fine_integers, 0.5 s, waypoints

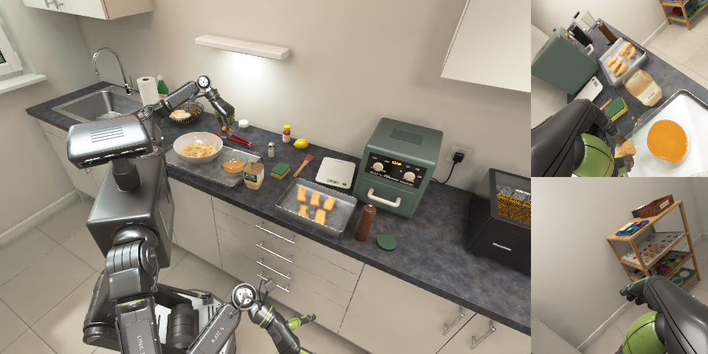R 487 -419 111, 90 -4 -43, -4 -100 0, 96, tips 15 -12 123, 21 106 124, 4 106 126, -13 107 121, -27 101 104. L 329 528 227, 5 5 -100, -72 69 0, 6, tips 15 -30 125, 16 -59 126, 7 -44 73, -10 -41 64, -22 -39 59. Base. Camera 290 -697 911, 15 76 -63, 98 -18 1
48661,-41879,11052,26350,-588,16660,9600,1527,-1238,12296,2092,10623,12401,388,10630,12552,-1262,10671,12147,-2734,10118,10393,32900,52768,22715,-12097,28296,474,628,1505,-2993,12483,1568,-5888,12601,667,-4354,7303,-961,-4056,6437,-2164,-3882,5888,0,0,0

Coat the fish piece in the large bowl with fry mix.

48691,-41914,11028,26358,-593,16672,9600,1510,-1300,12320,2086,10637,12413,383,10647,12549,-1254,10584,12150,-2818,10427,10200,41490,43094,22719,-12602,27410,955,0,1477,-3277,12360,1601,-5636,12536,665,-4355,7223,-963,-4060,6441,-2146,-3881,5898,0,-2,-1
